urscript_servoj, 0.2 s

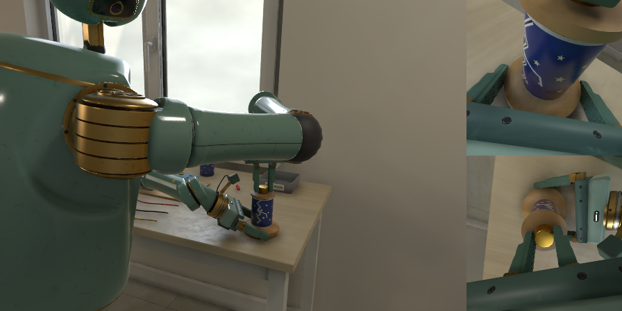R joints 97 1 -86 74 118 -112 38, 536 46 131, 1 0 -100, -94 34 -1, 27. L joints 45 32 -73 112 2 -64 -96, 534 47 15, 81 -34 -48, -39 -92 0, 98. Torso joints 212. Base. Camera 7 -725 477, 47 84 -27, 88 -48 3
servoj([1.7010, 0.0215, -1.5051, 1.2874, 2.0655, -1.9461, 0.6654]) # right
rq_move(193) # right
servoj([0.7878, 0.5663, -1.2725, 1.9577, 0.0435, -1.1210, -1.6758]) # left
rq_move(27) # left
set_torso([0.212])
set_base([0.000, 0.000, 0.0000])

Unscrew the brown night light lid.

servoj([1.6531, 0.0184, -1.4428, 1.2958, 2.0298, -2.0206, 0.2219]) # right
rq_move(255) # right
servoj([0.7885, 0.5658, -1.2725, 1.9570, 0.0466, -1.1229, -1.6764]) # left
rq_move(50) # left
set_base([0.000, 0.000, -0.0005])
